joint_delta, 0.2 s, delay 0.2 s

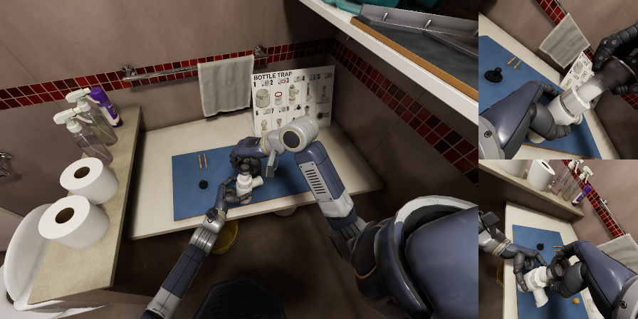R joints 46 31 -54 113 46 -90 -21, 447 -123 1017, 7 2 -100, 65 76 6, 33, tips 15 21 124, 24 69 125, 6 68 125, -10 43 56, -22 42 51. L joints 21 -3 -56 73 -13 12 95, 451 -125 896, 25 -96 -14, -97 -25 0, 51, tips 15 -10 124, 24 -75 126, 6 -76 125, -10 -43 56, -22 -42 51. Torso joints 666. Base. Head -14 52. Camera 105 -19 1520, 60 -15 -79, -24 -97 0

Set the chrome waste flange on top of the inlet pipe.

R501500501500501500499488t500499500i500501500m500501500r500500500l501499500 L500500500500500500500485t503462491i498518496m499519493r500500500l500500500 B500500500 E501500
